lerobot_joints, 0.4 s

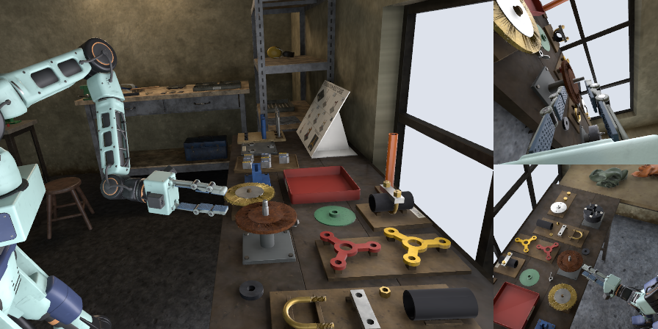R joints -46 70 -20 132 68 -74 120, 498 -75 114, 79 -61 -7, 1 -10 99, 42. Torso joints 388. Base. Camera 304 -790 471, 34 88 -34, 92 -38 -7
{"j1.pos": -45.9, "j2.pos": 70.3, "j3.pos": -20.4, "j4.pos": 132.2, "j5.pos": 68.3, "j6.pos": -73.9, "j7.pos": 120.5, "grip.pos": 31, "t1.pos": 388.2, "forward.pos": 0.0, "left.pos": 0.0, "turn_left.pos": 0.0}

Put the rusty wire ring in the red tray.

{"j1.pos": -47.2, "j2.pos": 76.3, "j3.pos": -19.7, "j4.pos": 132.5, "j5.pos": 71.3, "j6.pos": -78.4, "j7.pos": 121.3, "grip.pos": 31, "t1.pos": 388.3, "forward.pos": 0.1, "left.pos": 0.1, "turn_left.pos": 0.0}
